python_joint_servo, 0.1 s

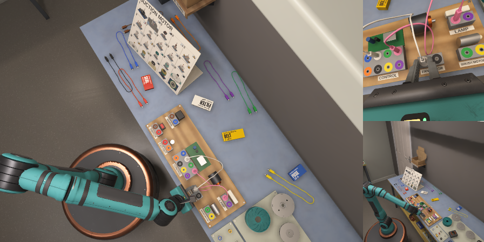R joints 72 -16 132 44 44 104, 314 -433 50, 59 -25 -77, -39 -92 0, 22. Base. Camera 328 -370 1268, 18 14 -97, 57 -82 -1
arm.servo_j([1.258, -0.274, 2.302, 0.763, 0.772, 1.816])
arm.gripper.move(0.022)
base.move(0.000, 0.000, 0.000)

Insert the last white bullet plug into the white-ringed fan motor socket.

arm.servo_j([1.260, -0.276, 2.301, 0.760, 0.776, 1.819])
